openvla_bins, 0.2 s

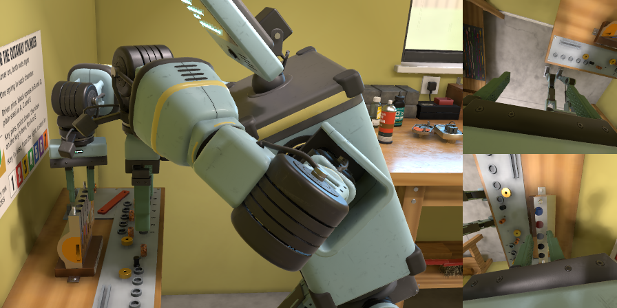R -317 86 1068, -4 94 35, -96 6 -27, 26. L -134 78 777, -5 94 34, -11 -34 93, 110. Base. Camera 608, 4 -94 -34

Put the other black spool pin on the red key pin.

140 121 123 128 128 128 61 128 128 128 128 128 128 255 128 128 128
